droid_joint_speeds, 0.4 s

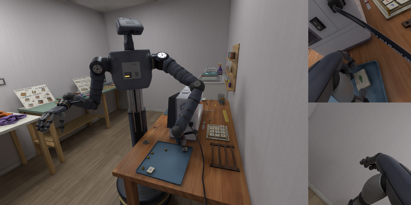R joints -20 17 28 132 23 -50 4, 449 -410 321, 52 -11 -85, 83 -17 53, 96, tips 15 -12 123, 21 106 124, 4 106 125, -13 107 122, -28 104 102. L joints 55 36 -112 77 -98 79 35, 332 309 16, 4 14 -99, 96 -29 0, 32, tips 15 -14 108, 15 -80 109, 7 -43 74, -10 -40 66, -22 -39 60. Torso joints 839. Base. Camera 1184 30 644, -95 10 -30, 13 99 -7

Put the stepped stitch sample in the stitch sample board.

[0.00, 0.00, 0.00, 0.00, 0.00, 0.00, 0.00, 0.00, 0.000, 0.000, 0.000, 0.000, 0.000, 0.000, 0.000, 0.000, 0.000, 0.000, 0.000, 0.000, 0.000, 0.000, 0.000, -0.04, -0.05, 0.00, -0.10, 0.00, -0.03, -0.04, 0.67, 0.000, 0.000, 0.000, 0.000, 0.000, 0.000, 0.000, 0.000, 0.000, 0.000, 0.000, 0.000, 0.000, 0.000, 0.000, 0.000, 0.000, 0.000, 0.000]
